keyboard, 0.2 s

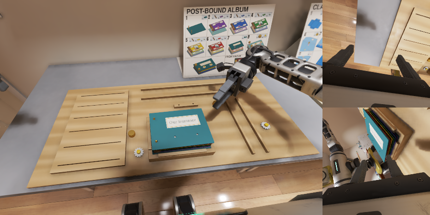R 180 335 289, -68 35 -64, 30 94 19, 50. L -480 250 262, 0 100 0, 99 0 11, 110. Base. Head -7 52. Camera 464, 0 79 62, 100 0 0

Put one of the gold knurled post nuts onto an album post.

R> d5 f6 w6 i12 q7 j2
